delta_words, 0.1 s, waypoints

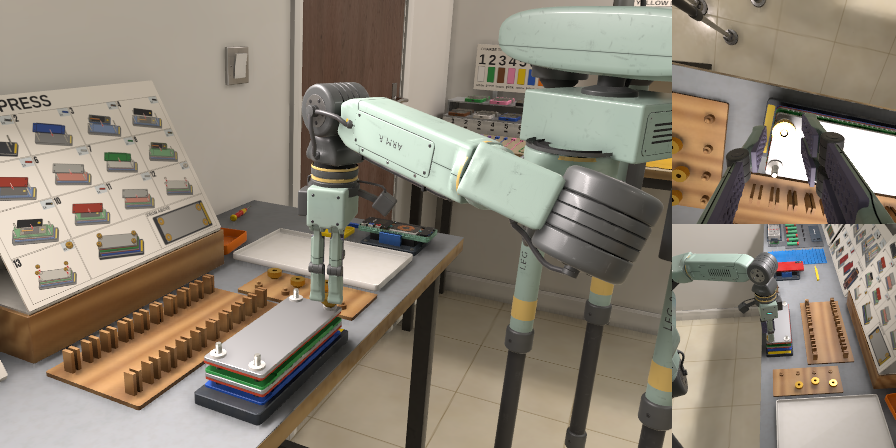R 5 359 836, 0 100 0, -26 0 -97, 35. Base. Camera 1306, 1 31 95, 100 -3 0

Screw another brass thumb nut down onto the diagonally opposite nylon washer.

R up 8 away 9 ccw 17 B500500500
